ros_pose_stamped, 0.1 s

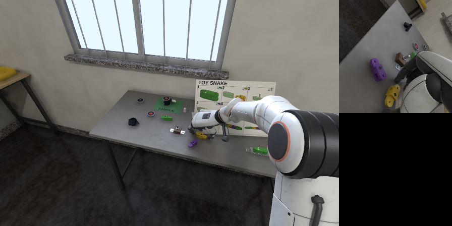R 663 248 23, 30 -2 -95, 5 100 0, 46, tips 21 20 176, 21 113 178, 9 62 105, -14 57 94, -31 55 85. Base. Camera 22 188 678, 73 28 -63, 36 -93 0
pose: {position: {x: 0.6631, y: 0.2476, z: 0.0228}, orientation: {x: 0.024, y: 0.988, z: -0.004, w: 0.151}}
gripper: {position: 0.0464}
thumb: {thumb_x: 0.0214, thumb_y: 0.0199, thumb_z: 0.1763}
index: {index_x: 0.0212, index_y: 0.1134, index_z: 0.1781}
middle: {middle_x: 0.0086, middle_y: 0.0619, middle_z: 0.1053}
ring: {ring_x: -0.0140, ring_y: 0.0571, ring_z: 0.0935}
little: {little_x: -0.0305, little_y: 0.0555, little_z: 0.0847}
base: {forward: 0.0000, left: 0.0000, turn_left: 0.000}

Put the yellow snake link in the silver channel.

pose: {position: {x: 0.6633, y: 0.2477, z: 0.0215}, orientation: {x: 0.024, y: 0.988, z: -0.003, w: 0.152}}
gripper: {position: 0.0461}
thumb: {thumb_x: 0.0214, thumb_y: 0.0198, thumb_z: 0.1762}
index: {index_x: 0.0214, index_y: 0.1133, index_z: 0.1783}
middle: {middle_x: 0.0084, middle_y: 0.0619, middle_z: 0.1047}
ring: {ring_x: -0.0140, ring_y: 0.0571, ring_z: 0.0931}
little: {little_x: -0.0301, little_y: 0.0553, little_z: 0.0844}
base: {forward: 0.0001, left: -0.0001, turn_left: 0.000}
